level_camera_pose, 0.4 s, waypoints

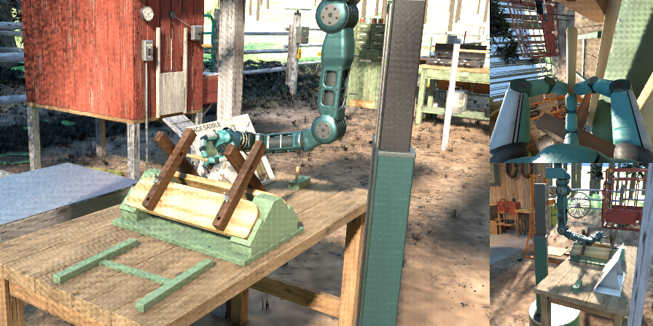R -104 435 1724, -54 34 -77, 57 82 -4, 8, tips 0 -14 136, 12 7 136, -8 5 135. Base. Camera 641, 1 25 97, 100 -4 0
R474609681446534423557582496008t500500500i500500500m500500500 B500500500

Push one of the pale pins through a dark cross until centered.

R472609682446534423557582496000t500503498i496498497m500499500 B500500499
